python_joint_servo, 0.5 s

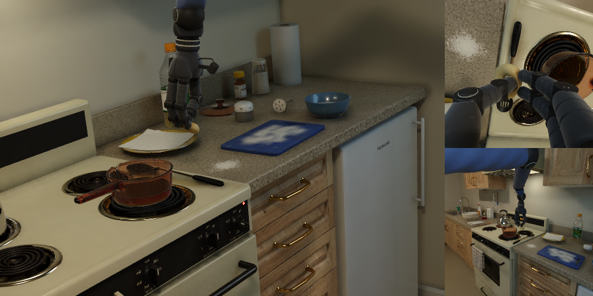R joints 104 12 -116 71 -64 19 53, 954 14 168, 9 11 -99, -17 98 10, 1, tips 0 -15 177, 15 8 178, -15 8 179. Torso joints 822. Camera -287 1348 656, 61 -73 -30, -78 -62 -8
arm.servo_j([1.812, 0.209, -2.019, 1.243, -1.115, 0.324, 0.920])
arm.gripper.move(0.001)
arm.move_thumb(0.000, -0.015, 0.177)
arm.move_index(0.015, 0.008, 0.178)
arm.move_middle(-0.015, 0.008, 0.179)
torso.move(0.822)

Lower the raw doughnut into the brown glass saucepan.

arm.servo_j([1.774, 0.028, -2.002, 1.095, -1.089, 0.337, 0.931])
arm.gripper.move(0.000)
arm.move_thumb(0.000, -0.012, 0.176)
arm.move_index(0.015, 0.005, 0.177)
arm.move_middle(-0.015, 0.005, 0.177)
torso.move(0.824)
